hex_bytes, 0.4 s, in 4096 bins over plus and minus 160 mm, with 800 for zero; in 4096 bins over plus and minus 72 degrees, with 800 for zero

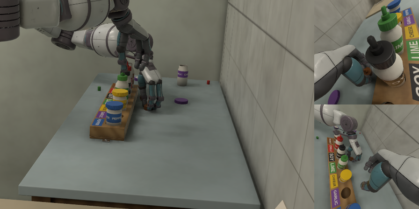R -61 338 1543, 0 100 0, 71 0 71, 46, tips 21 25 153, 34 91 154, 9 91 155. L 2 532 1750, 1 100 -2, -57 2 82, 30, tips 21 -31 153, 34 -82 155, 9 -82 154. Base. Camera 554, 2 29 96, 100 -7 0

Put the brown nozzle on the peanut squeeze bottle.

8008008008008008009D48008008008008008008008008007FF801679800801807E258027EF7FA8088048018008157FA800800800
